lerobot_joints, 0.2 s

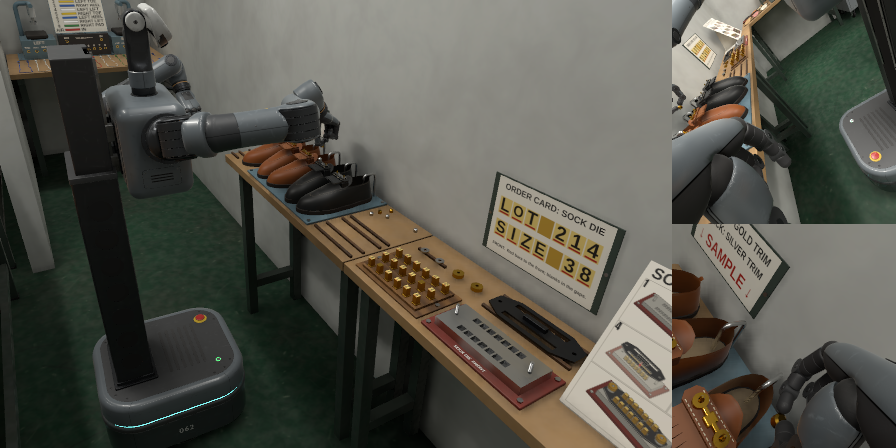R joints 91 52 -83 109 66 -57 60, 601 22 901, 0 0 -100, 89 45 0, 0, tips 17 33 108, 25 55 109, 6 45 65, -14 43 58. L joints -43 55 62 129 120 -104 -67, 250 440 876, 2 0 -100, -21 98 0, 45, tips 17 -4 124, 27 -88 125, 6 -44 75, -13 -40 66. Torso joints 508. Base. Camera -140 -1425 1485, 42 77 -48, 88 -47 3
{"right_j1.pos": 91.0, "right_j2.pos": 51.7, "right_j3.pos": -83.4, "right_j4.pos": 109.0, "right_j5.pos": 65.9, "right_j6.pos": -57.4, "right_j7.pos": 59.8, "right_grip.pos": 0, "right_thumb_x.pos": 16.9, "right_thumb_y.pos": 33.0, "right_thumb_z.pos": 107.6, "right_index_x.pos": 24.6, "right_index_y.pos": 54.6, "right_index_z.pos": 109.3, "right_middle_x.pos": 5.6, "right_middle_y.pos": 44.8, "right_middle_z.pos": 65.4, "right_ring_x.pos": -13.5, "right_ring_y.pos": 42.5, "right_ring_z.pos": 57.7, "left_j1.pos": -43.3, "left_j2.pos": 54.5, "left_j3.pos": 61.5, "left_j4.pos": 129.2, "left_j5.pos": 119.9, "left_j6.pos": -104.1, "left_j7.pos": -66.7, "left_grip.pos": 47, "left_thumb_x.pos": 16.9, "left_thumb_y.pos": -4.3, "left_thumb_z.pos": 123.7, "left_index_x.pos": 27.3, "left_index_y.pos": -87.8, "left_index_z.pos": 125.0, "left_middle_x.pos": 5.6, "left_middle_y.pos": -43.6, "left_middle_z.pos": 74.6, "left_ring_x.pos": -13.1, "left_ring_y.pos": -40.0, "left_ring_z.pos": 66.5, "t1.pos": 508.1, "forward.pos": 0.0, "left.pos": 0.0, "turn_left.pos": 0.0}

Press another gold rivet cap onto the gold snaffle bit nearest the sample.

{"right_j1.pos": 93.4, "right_j2.pos": 44.5, "right_j3.pos": -83.2, "right_j4.pos": 107.0, "right_j5.pos": 64.7, "right_j6.pos": -60.6, "right_j7.pos": 65.0, "right_grip.pos": 0, "right_thumb_x.pos": 17.9, "right_thumb_y.pos": 36.7, "right_thumb_z.pos": 106.2, "right_index_x.pos": 24.6, "right_index_y.pos": 50.7, "right_index_z.pos": 107.2, "right_middle_x.pos": 5.6, "right_middle_y.pos": 44.9, "right_middle_z.pos": 65.4, "right_ring_x.pos": -13.3, "right_ring_y.pos": 42.6, "right_ring_z.pos": 57.7, "left_j1.pos": -43.2, "left_j2.pos": 54.6, "left_j3.pos": 61.6, "left_j4.pos": 129.2, "left_j5.pos": 120.0, "left_j6.pos": -104.2, "left_j7.pos": -66.6, "left_grip.pos": 47, "left_thumb_x.pos": 17.1, "left_thumb_y.pos": -4.4, "left_thumb_z.pos": 123.7, "left_index_x.pos": 27.1, "left_index_y.pos": -87.6, "left_index_z.pos": 125.0, "left_middle_x.pos": 5.6, "left_middle_y.pos": -43.9, "left_middle_z.pos": 74.4, "left_ring_x.pos": -13.1, "left_ring_y.pos": -39.9, "left_ring_z.pos": 66.7, "t1.pos": 507.8, "forward.pos": 0.0, "left.pos": 0.0, "turn_left.pos": 0.0}
